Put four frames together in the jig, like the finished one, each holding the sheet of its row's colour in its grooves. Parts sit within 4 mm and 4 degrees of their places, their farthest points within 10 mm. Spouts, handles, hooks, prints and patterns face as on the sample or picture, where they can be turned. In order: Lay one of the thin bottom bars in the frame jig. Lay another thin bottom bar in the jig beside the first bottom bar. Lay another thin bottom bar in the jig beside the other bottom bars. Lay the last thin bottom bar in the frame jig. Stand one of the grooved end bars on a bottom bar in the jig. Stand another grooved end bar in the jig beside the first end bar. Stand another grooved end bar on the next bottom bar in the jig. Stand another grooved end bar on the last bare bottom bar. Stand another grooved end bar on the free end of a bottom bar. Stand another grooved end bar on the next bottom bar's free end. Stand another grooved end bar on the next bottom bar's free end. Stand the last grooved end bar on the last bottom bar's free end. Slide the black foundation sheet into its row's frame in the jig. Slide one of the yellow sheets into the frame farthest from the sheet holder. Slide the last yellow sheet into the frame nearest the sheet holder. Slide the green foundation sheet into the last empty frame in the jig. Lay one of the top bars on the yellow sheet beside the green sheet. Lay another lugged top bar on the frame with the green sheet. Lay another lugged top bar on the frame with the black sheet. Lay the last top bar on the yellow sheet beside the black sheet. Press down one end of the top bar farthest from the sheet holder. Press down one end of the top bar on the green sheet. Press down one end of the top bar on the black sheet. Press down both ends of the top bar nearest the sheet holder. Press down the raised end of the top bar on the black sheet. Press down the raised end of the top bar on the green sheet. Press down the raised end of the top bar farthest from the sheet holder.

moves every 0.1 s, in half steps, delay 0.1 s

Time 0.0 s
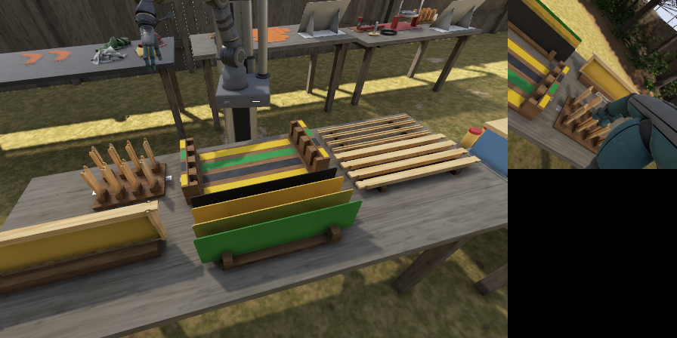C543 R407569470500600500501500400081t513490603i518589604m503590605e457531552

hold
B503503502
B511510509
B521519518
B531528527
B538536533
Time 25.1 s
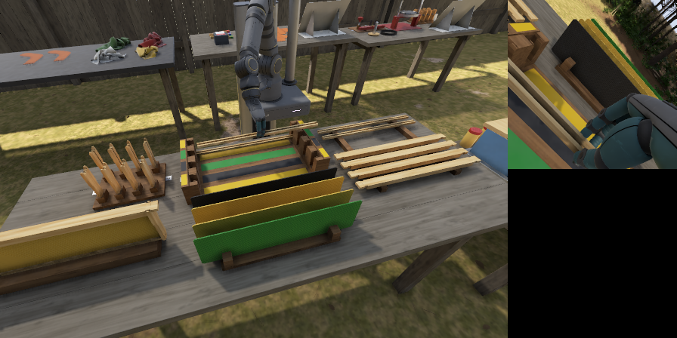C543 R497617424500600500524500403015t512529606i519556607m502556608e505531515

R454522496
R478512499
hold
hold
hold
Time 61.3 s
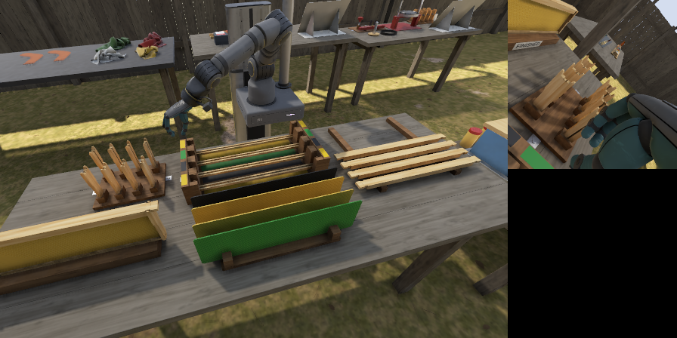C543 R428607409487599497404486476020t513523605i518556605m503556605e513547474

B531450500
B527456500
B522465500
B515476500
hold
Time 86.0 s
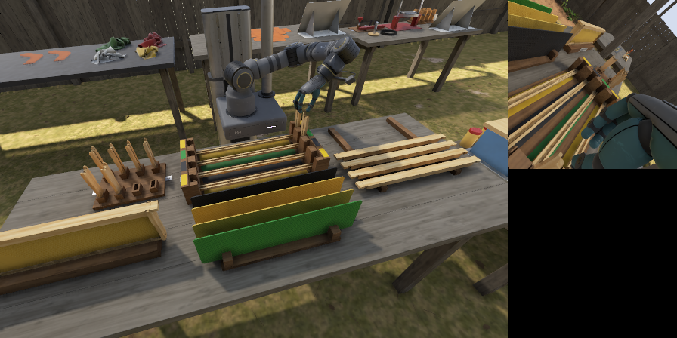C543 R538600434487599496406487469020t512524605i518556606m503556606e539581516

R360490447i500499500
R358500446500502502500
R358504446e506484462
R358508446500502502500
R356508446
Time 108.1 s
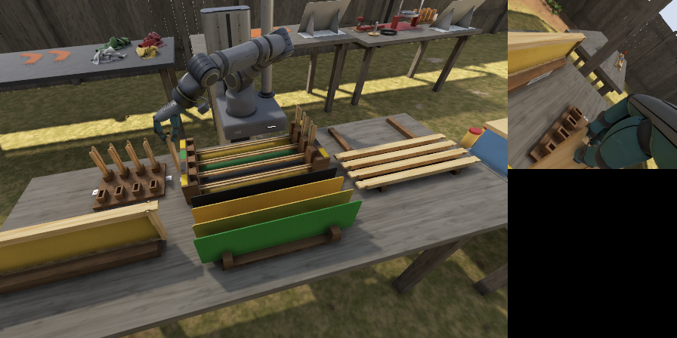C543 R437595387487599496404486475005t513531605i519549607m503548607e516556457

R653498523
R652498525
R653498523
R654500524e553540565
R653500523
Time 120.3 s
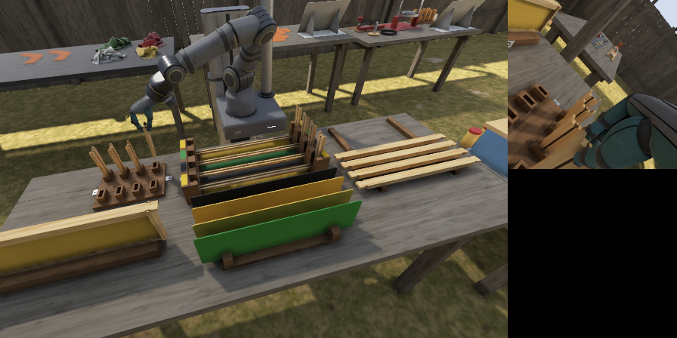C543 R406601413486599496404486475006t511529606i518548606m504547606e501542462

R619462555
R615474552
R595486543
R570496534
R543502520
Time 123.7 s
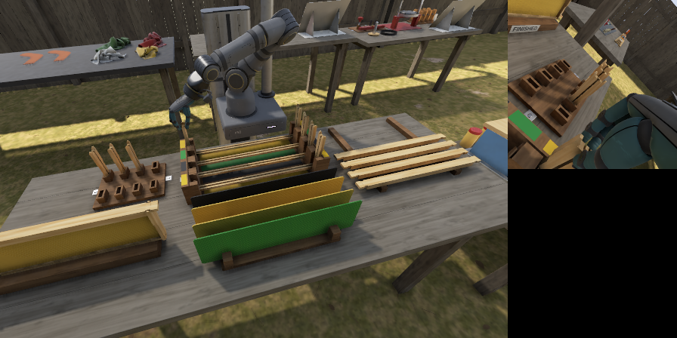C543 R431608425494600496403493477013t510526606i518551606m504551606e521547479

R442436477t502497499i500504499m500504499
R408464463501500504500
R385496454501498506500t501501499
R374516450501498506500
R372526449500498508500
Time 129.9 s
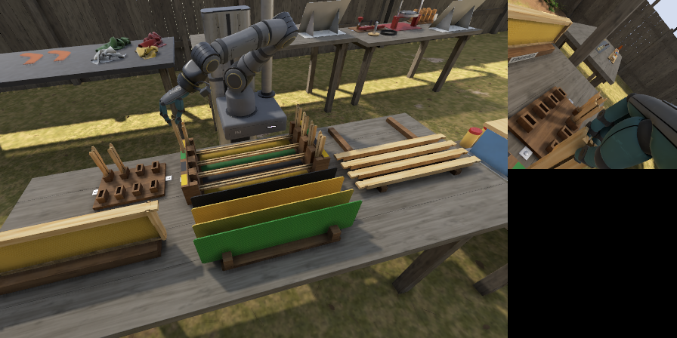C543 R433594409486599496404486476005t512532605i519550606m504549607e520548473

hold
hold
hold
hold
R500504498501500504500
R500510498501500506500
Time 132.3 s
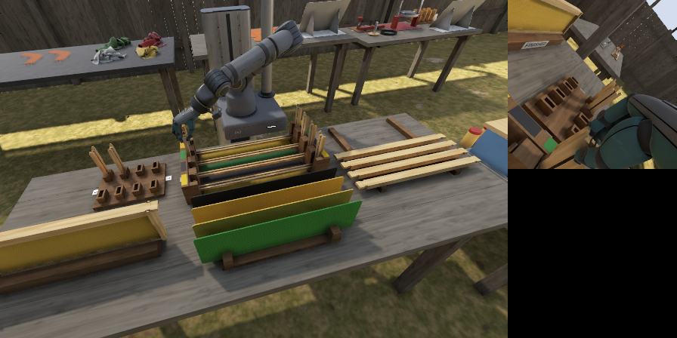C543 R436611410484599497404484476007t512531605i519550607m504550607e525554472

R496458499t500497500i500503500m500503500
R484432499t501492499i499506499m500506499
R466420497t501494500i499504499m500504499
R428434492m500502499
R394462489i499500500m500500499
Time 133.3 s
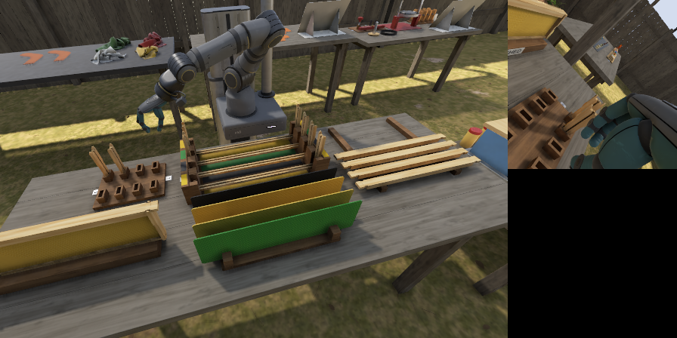C543 R411600407485599498404485476021t512523605i518556606m504556606e505545462

R356526485
R360528485
R370528488498498498500
R393528491
R424524493
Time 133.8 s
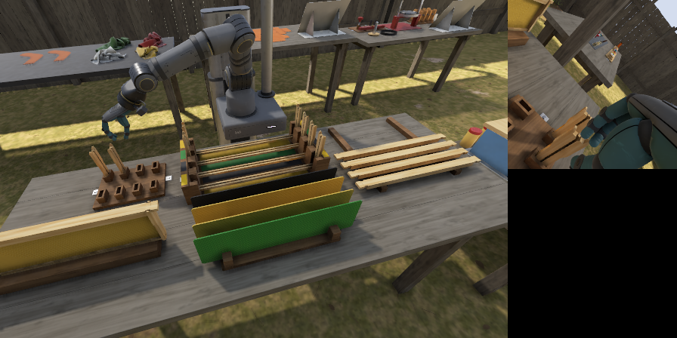C543 R383605404486599498404486476021t512523605i518556606m504556606e482546451

R456518494498500500500
hold
hold
hold
hold
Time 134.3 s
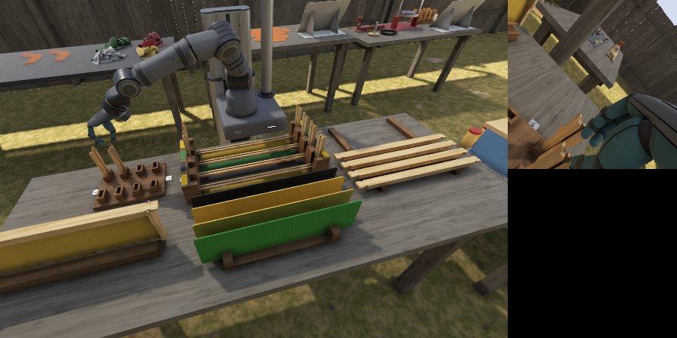C543 R373608404487599497404486476021t512523605i518556606m504556606e472548449

R500510500
R500522500
R500534500
R500540498
R500540500
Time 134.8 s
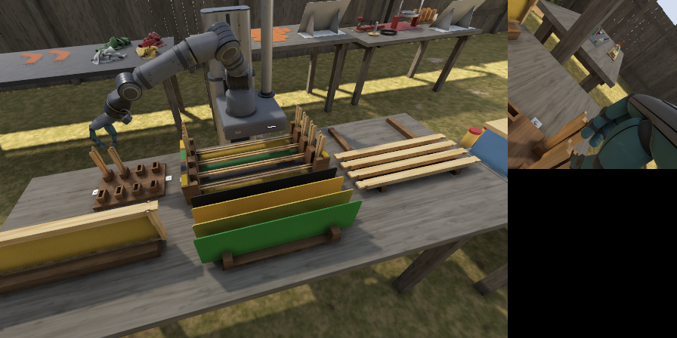C543 R373611403487599497404486476021t512523605i518556606m504556606e472549448

R500536500
R500524500
hold
hold
hold
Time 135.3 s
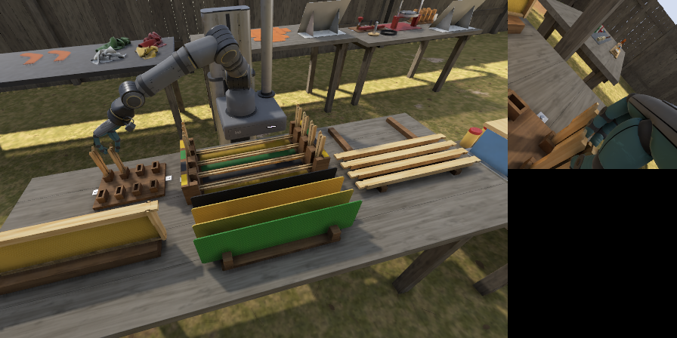C543 R373617403487599497404486476021t512523605i518556606m504556606e471551447

hold
Rt501506500i500497500m499496500
hold
Rt501506500i500497500
Rt501507499i500497500m500496500
Ri500497500
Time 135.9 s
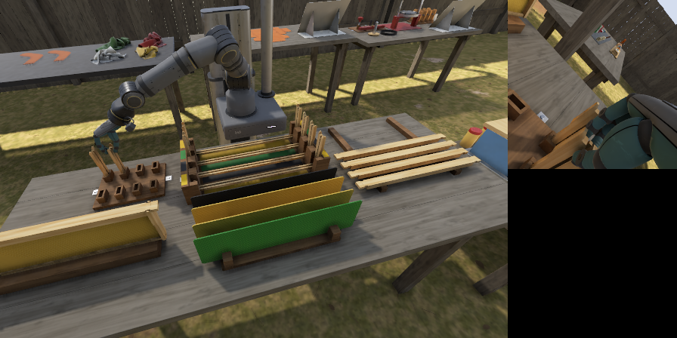C543 R373617403487599497404486476012t513528605i518553606m503552606e471551447

Rt500504500i500497500m501496500
Rt500504500i500497500m501496500
Rt500507499i500497500
Rt500509498i500497500m500496500
Rt499508498i499496500
Rt498505498i499495499m500495499
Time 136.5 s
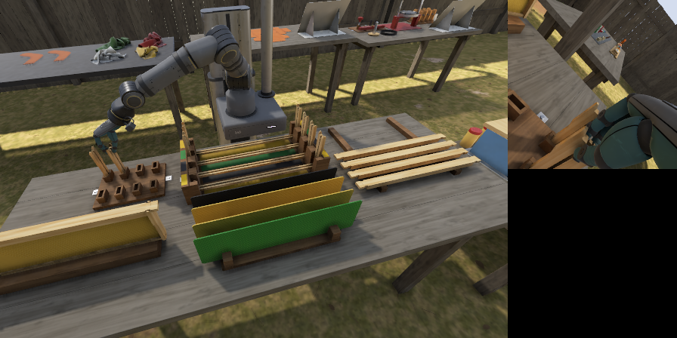C543 R373617404487599497404486476006t513532605i518551607m504550607e471551447

Rt497502499
hold
hold
R500484500
R502466498
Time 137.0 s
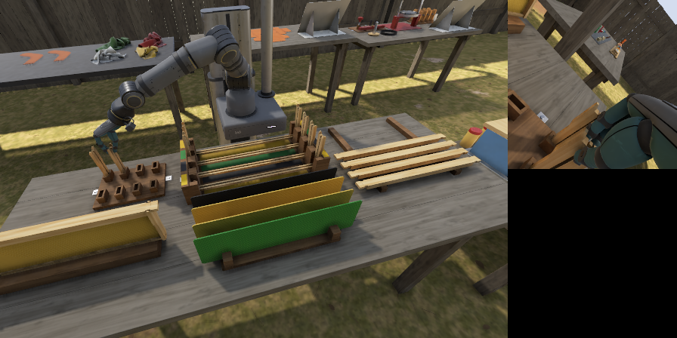C543 R373617403487599497404486476006t511530605i518549607m503548607e471551447

R515440497e525488510
R536424494e542480513
R572424487
R606434484
R631450482
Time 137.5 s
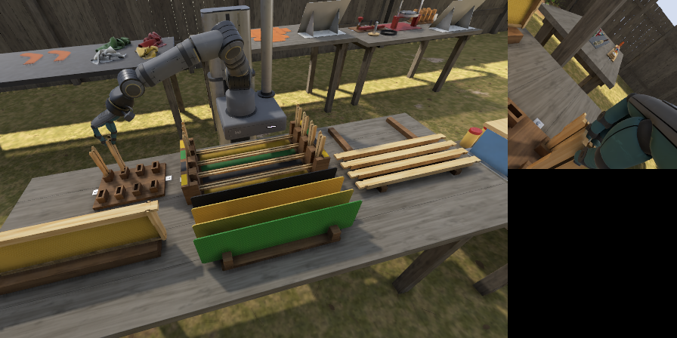C543 R377606403486599497404486476006t511530605i518548606m503548607e477548449

R644460481
R650468480
R652472480
R652474480
R650476478
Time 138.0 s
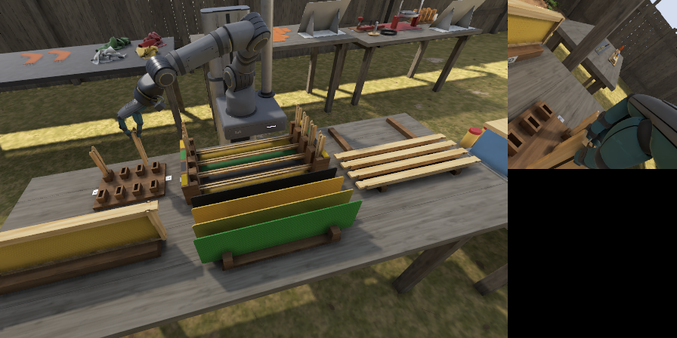C543 R405598399486599496404486476006t511530605i518548606m503548607e498545456

R648480479
R640484480
R616490483
R589498487
R553502493
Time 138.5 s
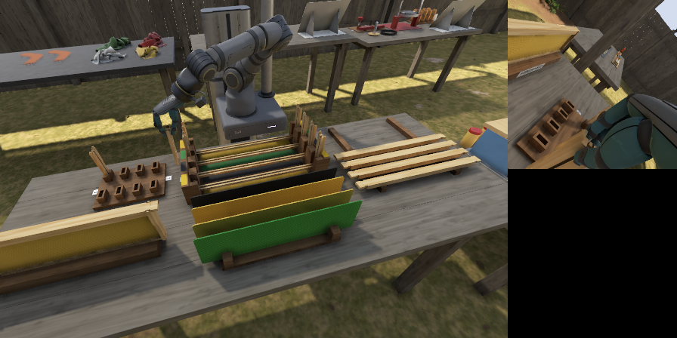C543 R433594395486599496404486476006t511530605i518548606m503548607e515549465

hold
hold
hold
hold
R498502498501500496500
R497508495502500492500
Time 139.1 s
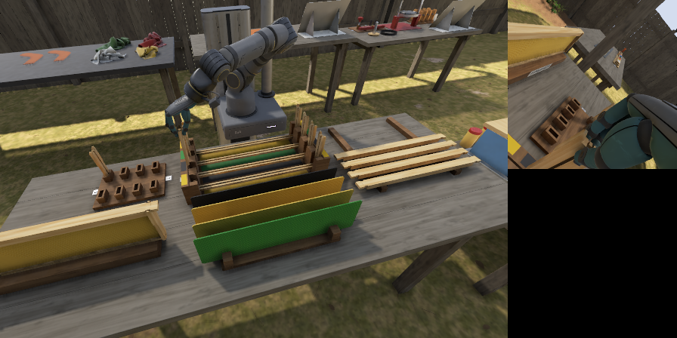C543 R440595394486599497404486476006t511530605i518548606m503548607e519551467

R495516495504500493500e490502488
R497526497
R498536500
R498546500500502498500
R498552500
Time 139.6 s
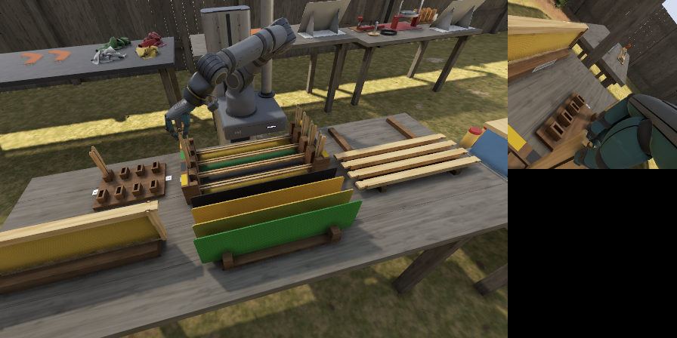C543 R440598394490599498404490475006t511530605i518548606m503548607e518551465

R498558500
R500556500
R500550500
R500534500
R498518500
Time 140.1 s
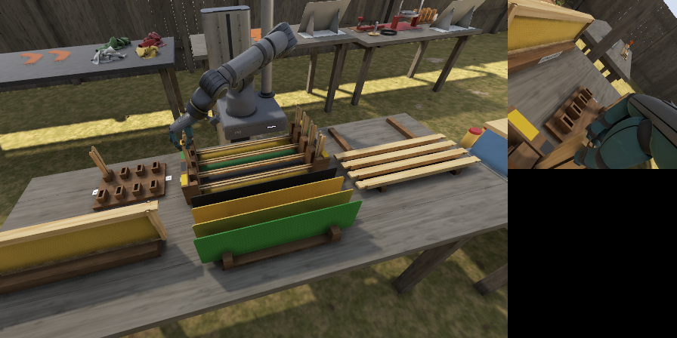C543 R440609394491600498403490476006t511530605i518548606m503548607e519554463

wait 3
Rt500502499i500499499m500498499
Rt501500500i500499500m500499500
Rt500499500i500501500m500501500
R500498500t500499500i500502500m500502500
R500480500t500498500i500503500m500503500
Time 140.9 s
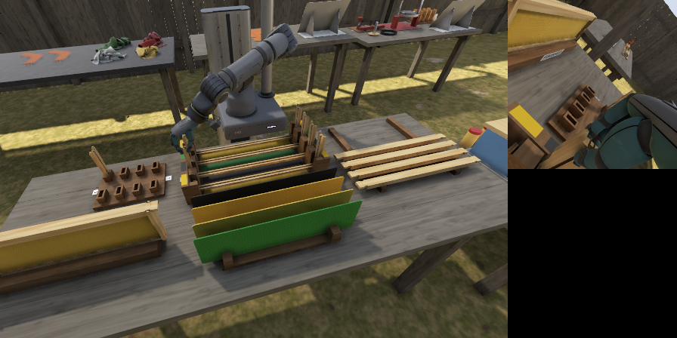C543 R439611394490600498403490476008t511529606i518549607m503549607e519554462

R496456499t500497500i500504500m500503500
R480432500t501493499i500507499m500507499
R454420502t501495499
R417436506500498502500i500504499m500504498
R383462509t501499500i500501500
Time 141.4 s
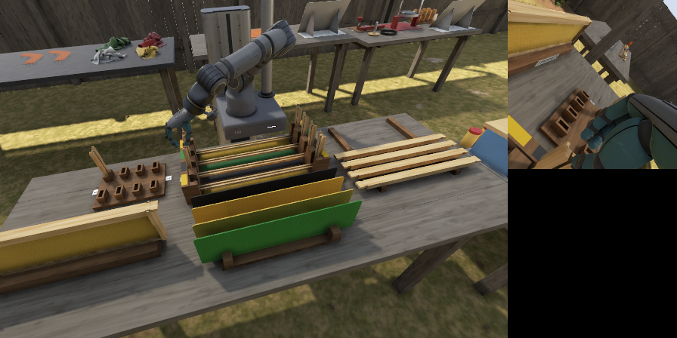C543 R437603394491600498403490476019t512523605i518555606m503555606e517551463

R361490510t501500500m500500499
R350506510498500502500
R346514511497500503500
R348518513
R348520513
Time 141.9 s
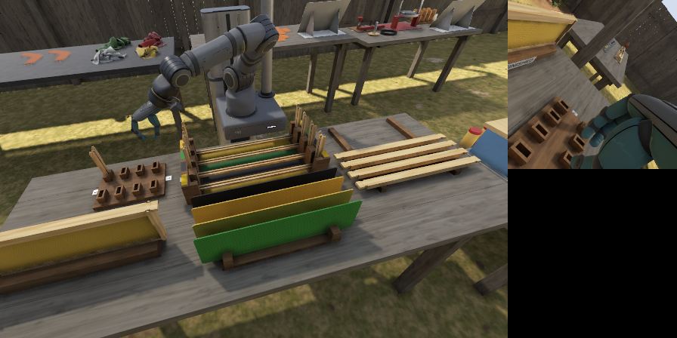C543 R412599396490599498404489476021t512523605i518556605m503556605e501547456

R348522511497500503500
R348522511
R348524511
R352524512499500504500
R361524510
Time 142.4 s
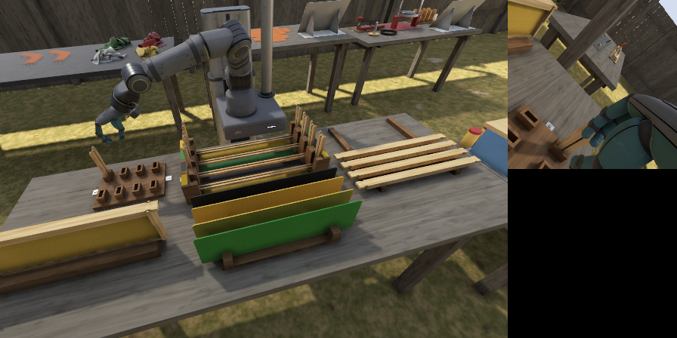C543 R382603398488599497404488476021t513523605i518556605m503556605e478548448

R388524508
R419524507
R452518504
hold
R492502498498500502500
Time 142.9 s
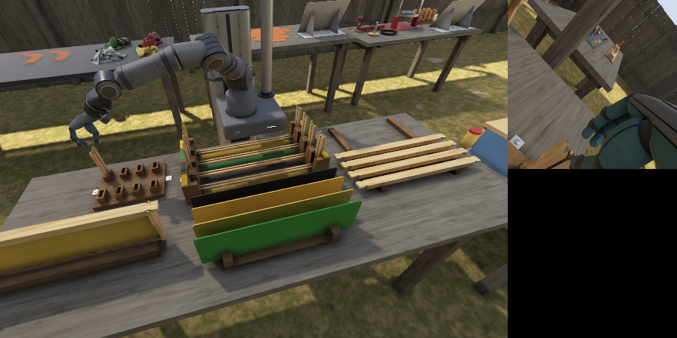C543 R360608400487599498404487476021t513523605i518556605m503556605e461555446

hold
hold
hold
R500512500
R500522500e502510492
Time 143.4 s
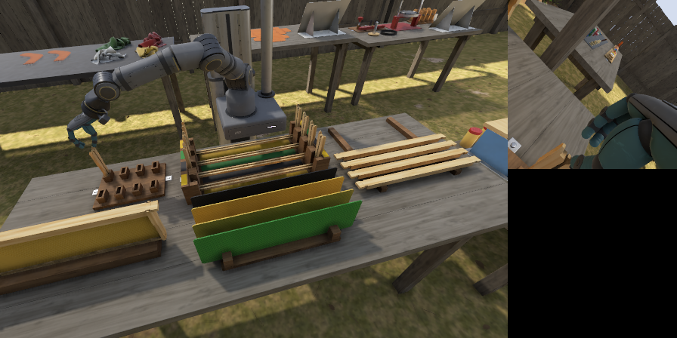C543 R359608400486599497404486476021t513523605i518556605m503556605e460556446

R500534500e502514490
R500540498
R502540498
R502536500
R500524500
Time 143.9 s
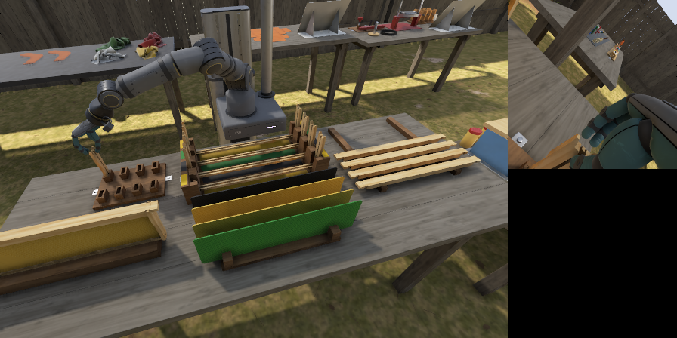C543 R359615400486599497404486476021t513523605i518556605m503556605e460558444

hold
hold
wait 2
Rt500505500i501497500m500496500
hold
Rt500505500i501497500
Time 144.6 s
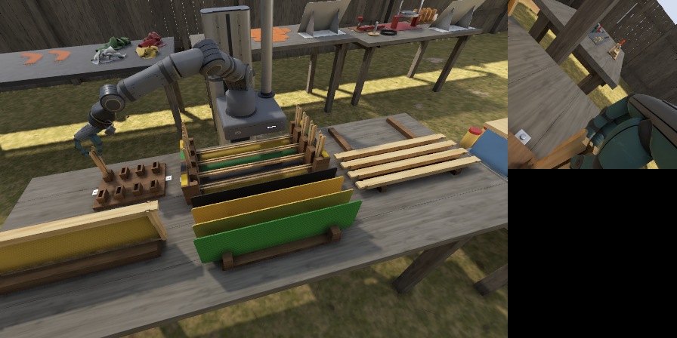C543 R359617400486599497404486476020t513523605i518556606m503556605e460559444

Rt500506500i500497500m500496500
Rt501506500i500497500
Ri499497500m500496500
Ri499497500m500496500
Rt500506499i499497500
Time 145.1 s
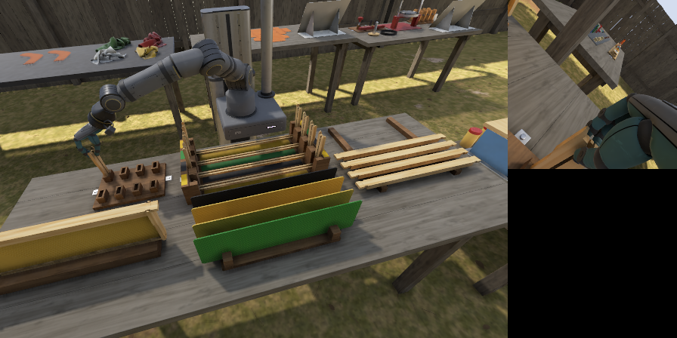C543 R359617400486599497404486476008t513531605i518551606m503550606e460559444

Rt500508498i500497500m500496500
Rt500509497i500497500
Rt500508498i501497500
Rt499507498i501496500m500495499
Rt499507498i500495499
hold
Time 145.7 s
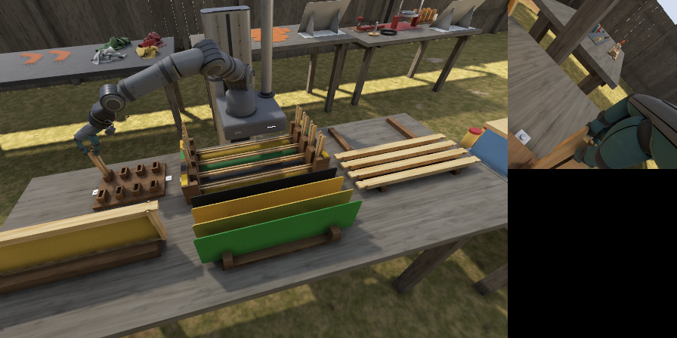C543 R359617400486599497404486476006t512532605i519550607m503549607e460559444

R502492500
R502476500
R507454497
R515428495
R541420489
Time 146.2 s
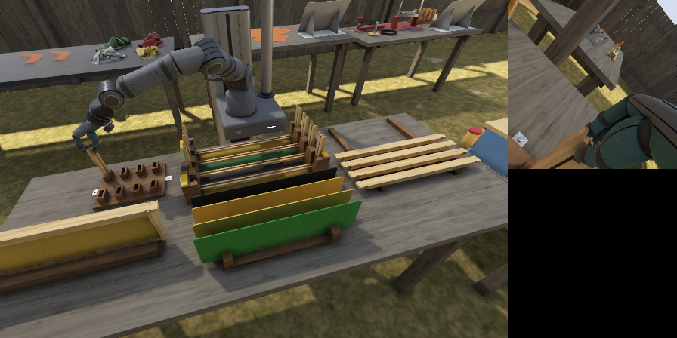C543 R360613400486599497404486476005t512531605i519550607m503549607e460558444

R576424480
R608438473
R628452467
R638466467
R643476466
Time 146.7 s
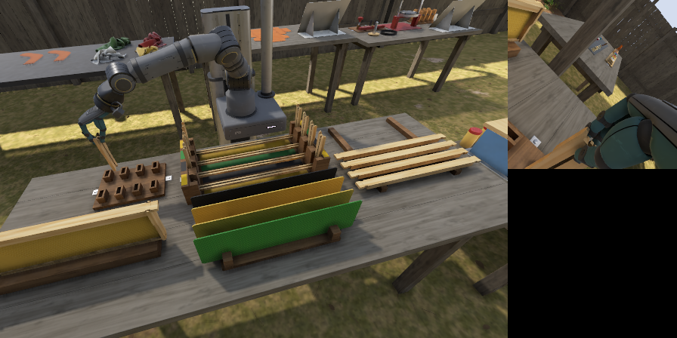C543 R377600395486599496404485476005t512531605i519550607m503549607e472551446

R643482464e607494515
R643486464e603502517
R643488464e599508518
R643490464
R643490464
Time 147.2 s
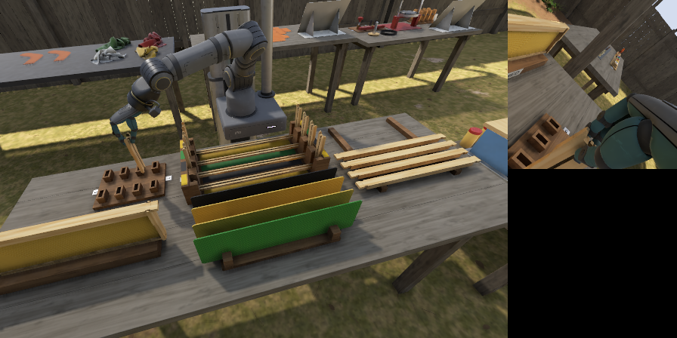C543 R405597388486599496404485476005t512531605i519550607m503549607e493549450

R644492462
R641492464
R637492465
R619494469
R595496476
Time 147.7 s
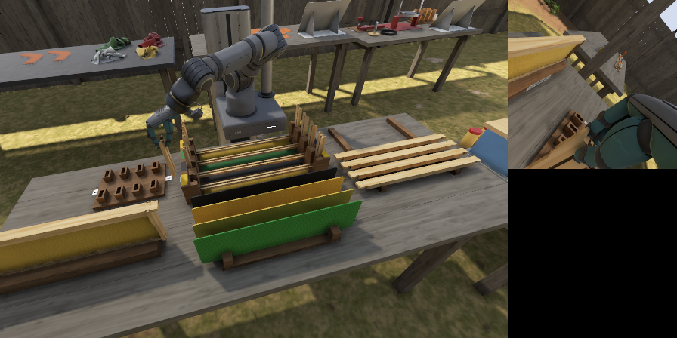C543 R433595381486599496404485476005t512531605i519550607m503549607e509553455

R563498483
R535500491
hold
hold
hold
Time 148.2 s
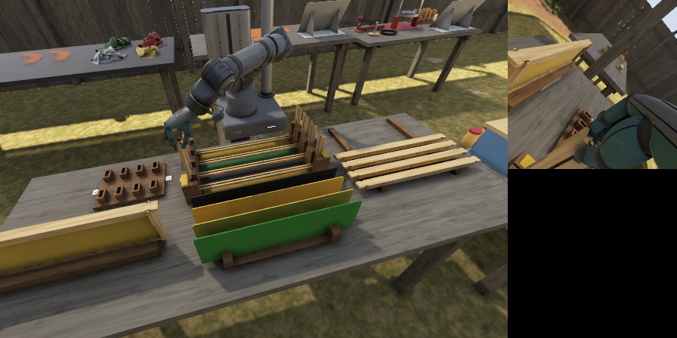C543 R444595378486599497404486476005t512531605i519550607m503549607e514555457

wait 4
R498498500
hold
hold
R498504500502494502500
R498510500503490503500
R500518500503490503500
R500526500
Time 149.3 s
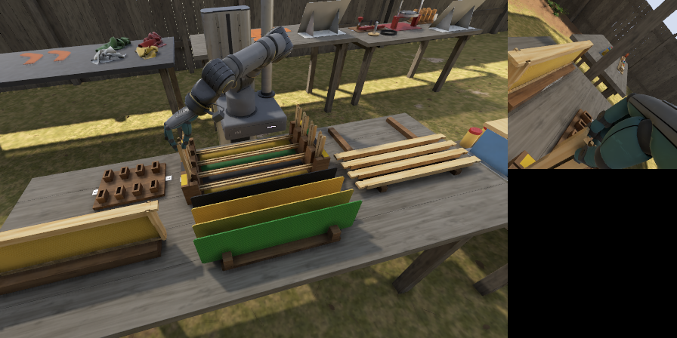C543 R443595378485599497405485474005t512531605i519550607m503549607e514555457

R498536500
R498546500
R498554500
R498558500
R500556500
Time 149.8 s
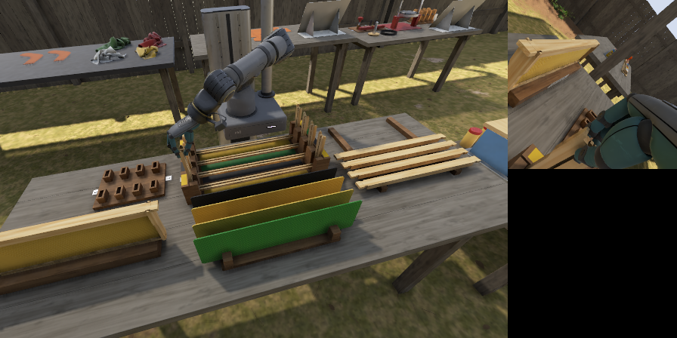C543 R443602378485599497405485471005t512531605i519550607m503549607e516556456

R500550500
R500534500
hold
hold
hold
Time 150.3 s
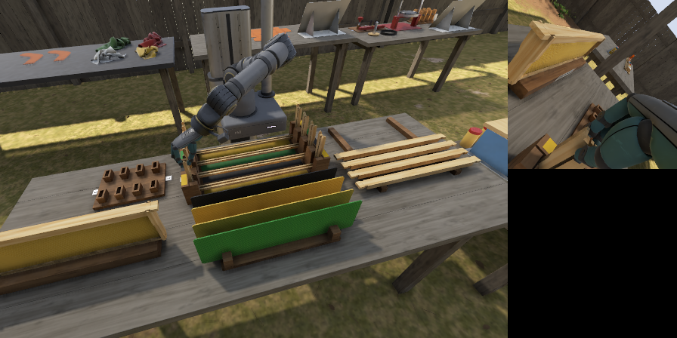C543 R444611378485599497405485471005t512531605i519550607m503549607e517559455

Rt499501499i500497499m500497499
Rt500501500i500499500m500499500
Rt500499500i500501500m500501500
Ri500502500m500502500
Rt500499500i500502500m500502500
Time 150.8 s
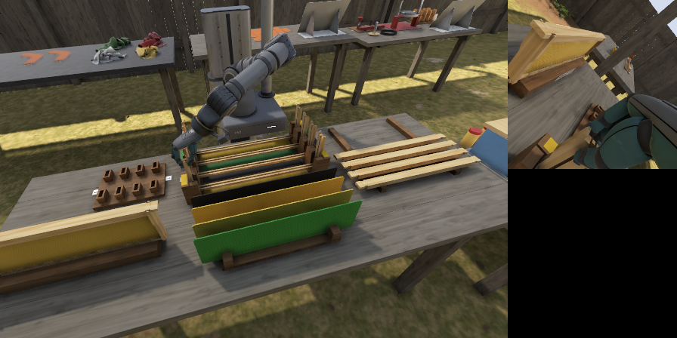C543 R444611378485599497405485471008t512530605i519550607m503550608e517559455

Rt500498500i500503500m500503500
Rt500495499i500505499m500505499
Rt501491499i499508499m501508498
Ri499506499
Rt501495500i499503499m501504499
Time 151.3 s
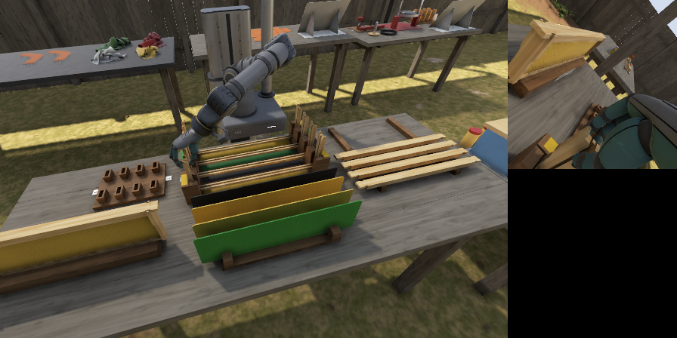C543 R444612378485599497405485471020t512524605i518557606m503556606e517559455

Rm500501499
hold
Rm500499500
hold
R498496500
R498480500
R498460500
R500440500e494486507
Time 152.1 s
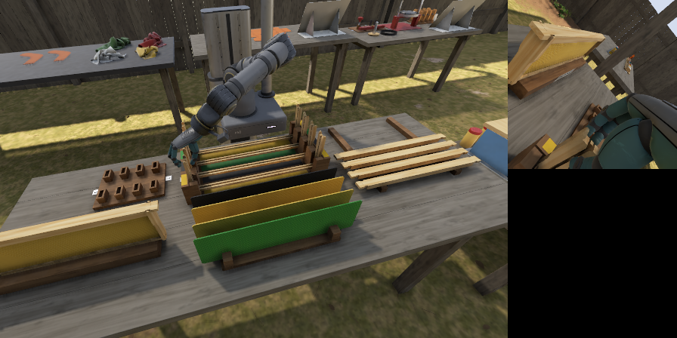C543 R443610378485599497405485471025t513521605i518558605m504558605e517559455

R500434500502498500500
R500442498502490500500
R499456496502478500500
R499470494500466498500
R500478490500458498500
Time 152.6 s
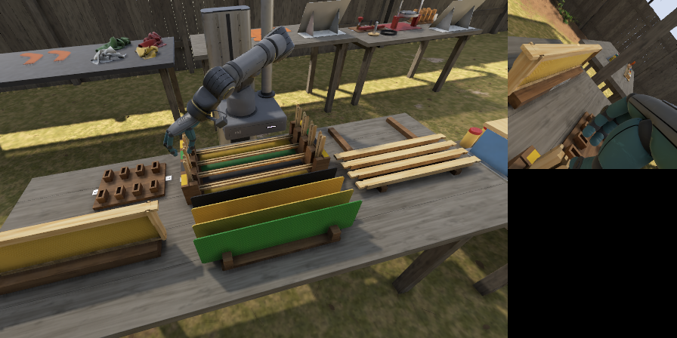C543 R444599378485599497408485465025t513521605i518558605m504558605e515555457

R503486484500452498500
R502490480500450500500
R503496478500450498500
R503500478500450498500
R503504478500450498500
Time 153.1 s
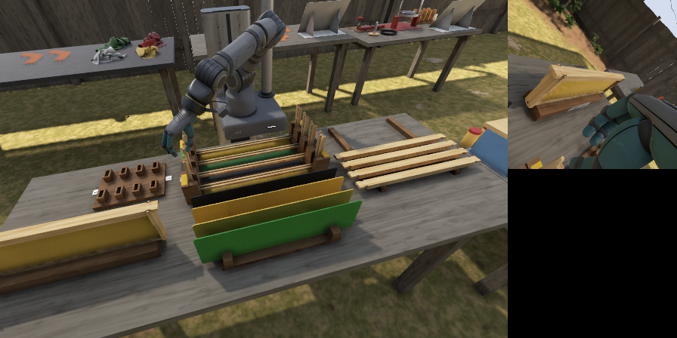C543 R444597375488599493423486437025t513521605i518558605m504558605e508545463

R505506479500450498500
R503506478500450498500
R503508478500450498500
R503508478498450498500
R504508480498450498500
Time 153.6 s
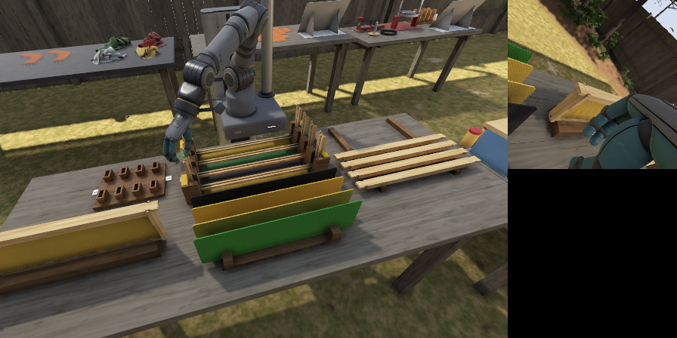C543 R445599370492599491449488415025t513521605i518558605m504558605e495537467

R502508480498450498500
R502510482500450500500
R502512482500450500500
R504514482500450500500
R503516484500450498500
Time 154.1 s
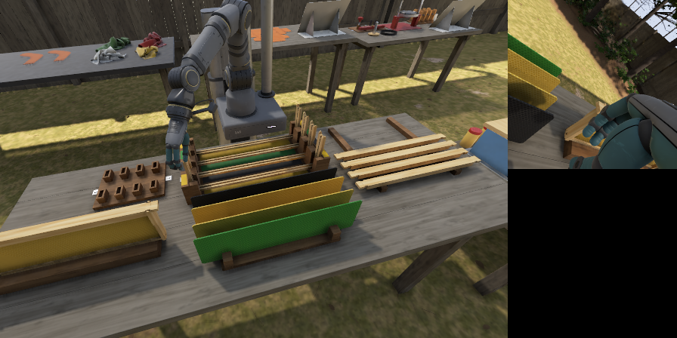C543 R446601367496599489480488403025t513521605i518558605m504558605e482535467

R501516486498450498500
R501518488498450498500
R500520490498450498500
R500522492500458498500
R499522494500468498500
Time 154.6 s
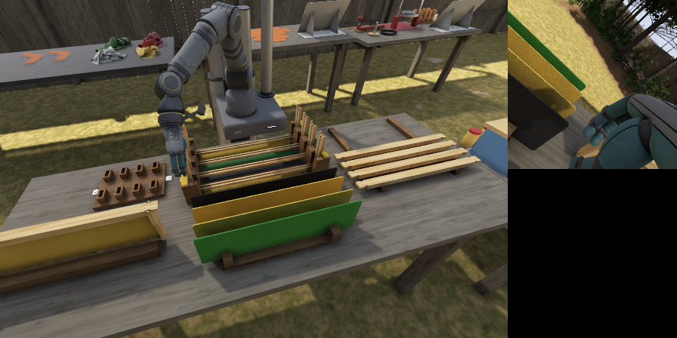C543 R447605364501599488513488402025t513521605i518558605m504558605e474538462

R498516498
hold
R500504500
hold
hold
hold
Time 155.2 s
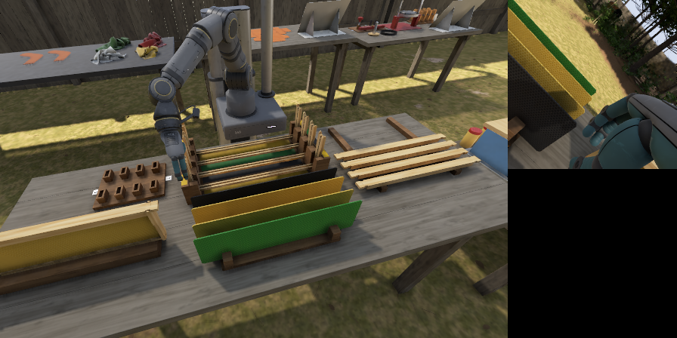C543 R446607364503599488524488404025t513521605i518558605m504558605e471540459

hold
hold
R502500500
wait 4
R500496498
R500484498e505486497
R500466500e505468497
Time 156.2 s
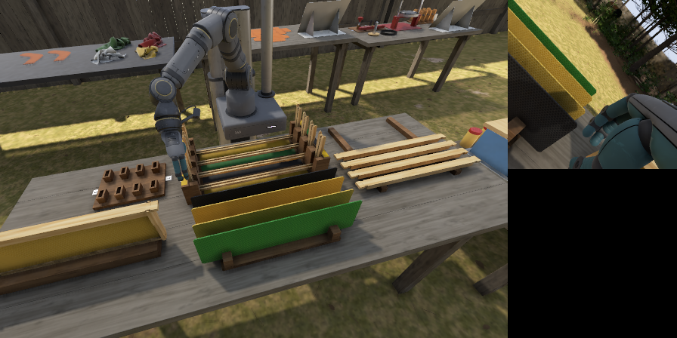C543 R447607364503599488524488404025t513521605i518558605m504558605e471540460

R500448500e504452499
R498436500e502444502
R498434500e500442502
R500436500e500442502
R500440500e500442500
